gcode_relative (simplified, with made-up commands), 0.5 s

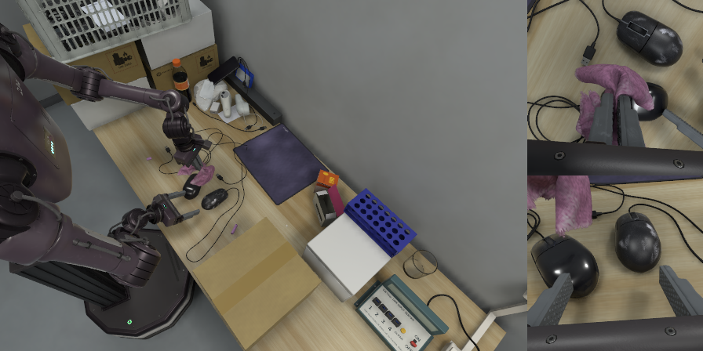R 359 -6 35, 86 20 -48, 23 -97 1, 88. L 438 72 127, 15 -12 -98, -76 -65 -4, 5. Base. Camera 359 -576 1080, 25 46 -85, 90 -43 3

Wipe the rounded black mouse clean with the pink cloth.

T1 G91 G1 X0.0 Y0.5 Z0.0
T2 G91 G1 X0.0 Y0.5 Z0.0 A0.0 B0.0 C0.0 S4.2
M100 (base) 5.9 -4.8 -0.8
